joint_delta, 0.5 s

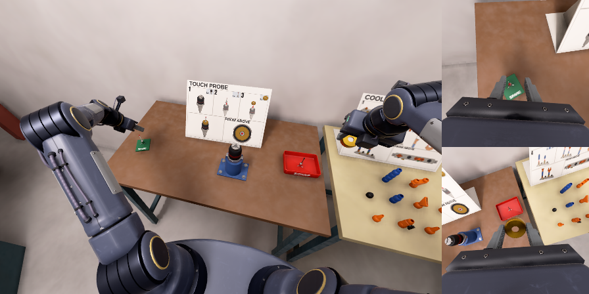R joints 34 -3 38 103 -30 55 -151, 456 -293 359, 46 -11 -88, -29 -96 -3, 45. L joints 33 44 -9 64 26 44 107, 594 529 127, 52 -14 -85, -26 -97 1, 39. Torso joints 535. Base. Head 10 50. Camera 48 15 743, 63 11 -77, 18 -98 0

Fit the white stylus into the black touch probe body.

R500500500500499500501488 L524535509487514480474500 B500500500
